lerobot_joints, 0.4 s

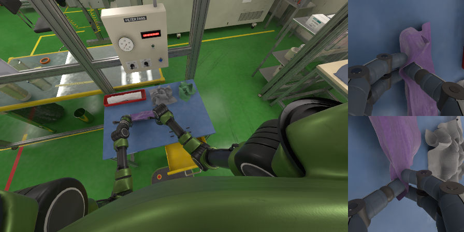R joints -28 7 90 5 -92 35, 553 -7 884, 66 1 -75, 74 -17 65, 0, tips 0 -9 144, 12 3 146, -12 2 146. L joints 2 -11 101 27 -25 143, 553 216 885, 48 0 -88, 85 -24 46, 0, tips 0 6 146, 12 -7 146, -12 -8 148. Torso joints 722. Base. Camera 95 -14 1709, 45 -11 -88, -23 -97 0
{"right_j1.pos": -27.9, "right_j2.pos": 6.8, "right_j3.pos": 89.9, "right_j4.pos": 5.0, "right_j5.pos": -91.9, "right_j6.pos": 35.4, "right_grip.pos": 0, "right_thumb_x.pos": 0.0, "right_thumb_y.pos": -8.9, "right_thumb_z.pos": 144.5, "right_index_x.pos": 11.5, "right_index_y.pos": 2.8, "right_index_z.pos": 145.6, "right_middle_x.pos": -11.5, "right_middle_y.pos": 1.9, "right_middle_z.pos": 146.2, "left_j1.pos": 2.3, "left_j2.pos": -11.4, "left_j3.pos": 101.1, "left_j4.pos": 27.5, "left_j5.pos": -24.6, "left_j6.pos": 143.0, "left_grip.pos": 0, "left_thumb_x.pos": 0.0, "left_thumb_y.pos": 5.6, "left_thumb_z.pos": 145.8, "left_index_x.pos": 11.5, "left_index_y.pos": -6.5, "left_index_z.pos": 146.2, "left_middle_x.pos": -11.5, "left_middle_y.pos": -8.0, "left_middle_z.pos": 148.1, "t1.pos": 722.0, "forward.pos": 0.0, "left.pos": 0.0, "turn_left.pos": 0.0}

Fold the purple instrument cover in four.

{"right_j1.pos": -29.8, "right_j2.pos": 2.3, "right_j3.pos": 90.7, "right_j4.pos": 4.3, "right_j5.pos": -86.9, "right_j6.pos": 37.0, "right_grip.pos": 0, "right_thumb_x.pos": 0.0, "right_thumb_y.pos": 11.0, "right_thumb_z.pos": 134.3, "right_index_x.pos": 11.5, "right_index_y.pos": -11.4, "right_index_z.pos": 137.9, "right_middle_x.pos": -11.5, "right_middle_y.pos": -14.3, "right_middle_z.pos": 137.8, "left_j1.pos": 2.9, "left_j2.pos": -15.5, "left_j3.pos": 99.4, "left_j4.pos": 39.9, "left_j5.pos": -18.2, "left_j6.pos": 129.8, "left_grip.pos": 0, "left_thumb_x.pos": 0.0, "left_thumb_y.pos": -17.3, "left_thumb_z.pos": 132.8, "left_index_x.pos": 11.5, "left_index_y.pos": 9.3, "left_index_z.pos": 138.1, "left_middle_x.pos": -11.5, "left_middle_y.pos": 13.0, "left_middle_z.pos": 137.8, "t1.pos": 722.1, "forward.pos": -0.1, "left.pos": -0.1, "turn_left.pos": 0.0}
